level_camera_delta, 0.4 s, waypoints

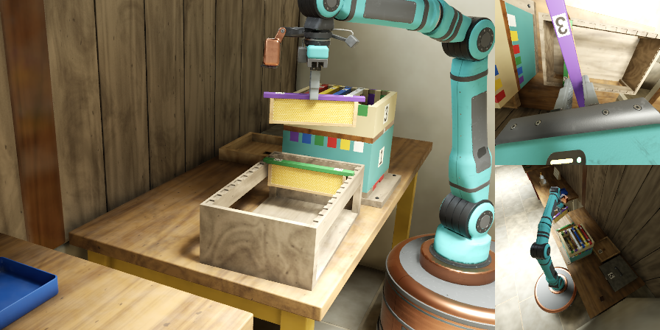R 172 254 1319, 0 100 0, -5 0 -100, 19. Camera 609, 1 32 95, 100 -3 0

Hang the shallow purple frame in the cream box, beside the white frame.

R580441623501444499481
